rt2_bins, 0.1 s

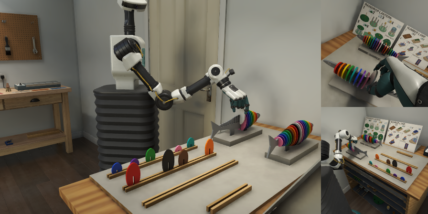R 594 -239 150, 18 15 -97, 72 -70 3, 31, tips 15 15 124, 15 78 126, 6 45 63, -10 42 56, -22 42 51. Base. Camera 351 -1474 439, -12 97 -22, 99 12 -1

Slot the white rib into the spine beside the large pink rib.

0 128 128 126 128 128 128 211 128 128 128 128 128 128 128 128 128 128 128 128 128 128 128 128 128 128
